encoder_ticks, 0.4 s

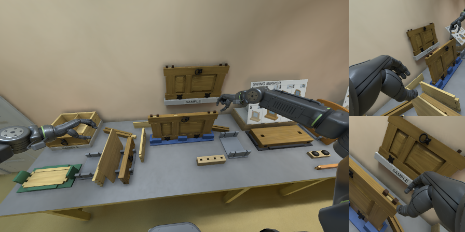R joints 88 63 -97 84 97 -33 8, 629 -312 295, 13 26 -96, 96 22 19, 19, tips 13 17 104, 13 61 106, 5 36 62, -8 34 55, -18 33 50. L joints 59 86 -73 101 152 -33 -52, 497 330 303, 15 -55 -82, -83 38 -40, 35, tips 13 -16 104, 17 -63 105, 3 -64 105, -10 -64 102, -23 -66 92. Torso joints 785. Base. Head -5 43. Camera 137 -8 711, 73 -7 -68, -9 -100 0
3052,2764,948,3009,3151,1677,2140,19,13,17,104,13,61,106,5,36,62,-8,34,55,-18,33,50,2714,3032,1216,3192,3775,1675,1462,35,13,-16,104,17,-63,105,3,-64,105,-10,-64,102,-23,-66,92,785,0,0,2048,1989,2538

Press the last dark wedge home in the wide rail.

2847,2932,1129,3113,3580,1702,1652,19,13,17,104,13,62,106,5,37,62,-8,34,55,-17,33,50,2713,3032,1216,3192,3775,1676,1461,35,13,-15,104,17,-63,105,4,-64,105,-10,-63,102,-23,-65,92,785,0,0,2048,1989,2537
